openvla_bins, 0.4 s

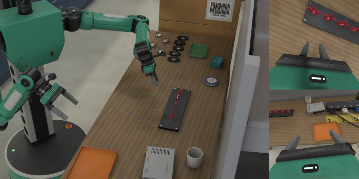R -272 84 1529, 76 63 17, -22 48 -85, 110. L 113 -42 1941, 35 79 50, -11 57 -82, 36. Camera 2005, 0 -82 -57

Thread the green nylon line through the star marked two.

187 141 117 170 140 168 255 135 153 144 130 116 144 84
